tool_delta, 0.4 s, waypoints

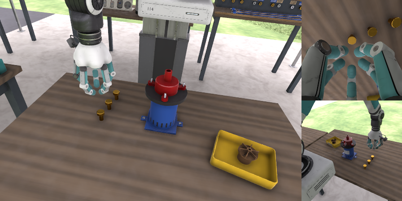R -147 337 494, 1 100 1, 100 -1 -5, 28, tips 0 -23 145, 20 -6 144, 12 17 144, -13 17 144, -20 -7 144. Base. Camera 475, 4 60 80, 100 -7 0

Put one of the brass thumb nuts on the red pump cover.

R499500563500499484509t500497502i506499502m504505502r497504503l495499503 B500500500
